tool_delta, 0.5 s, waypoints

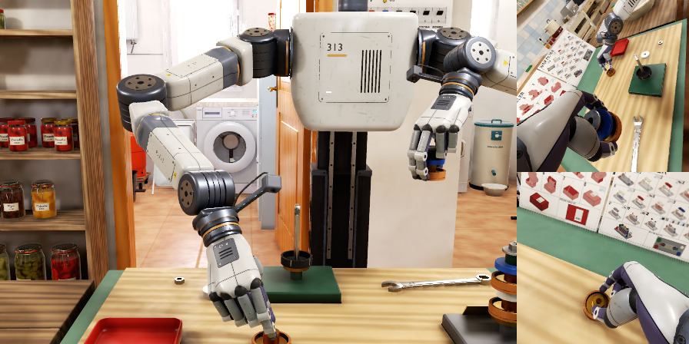R 17 369 719, 42 91 1, 2 0 -100, 14, tips 15 26 124, 15 68 126, 6 43 73, -10 40 64, -21 39 59. L 311 188 956, 0 100 0, 69 0 72, 51, tips 15 -13 124, 24 -79 125, 6 -79 126, -10 -43 56, -22 -42 51. Base. Camera 423, 0 20 98, 100 0 0

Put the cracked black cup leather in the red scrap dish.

R500498483500500500528t500476500i500523500m500500501r500500502l500500501 L500500499500500500485t501482497i499510499m500509498r500500500l500500500 B500500500
